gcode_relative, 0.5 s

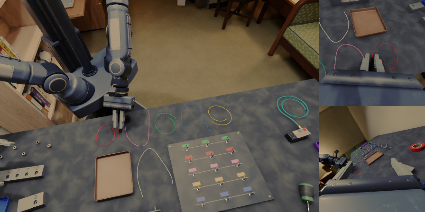R 290 -498 955, 86 50 -7, 43 -80 -42, 110. L 421 -163 864, 35 -61 -71, -87 -50 0, 14. Camera 781 -297 1467, -39 42 -82, 77 63 -5

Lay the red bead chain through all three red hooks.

T1 G91 G1 X-0.4 Y0.2 Z-0.2
T2 G91 G1 X9.9 Y-16.3 Z-24.6
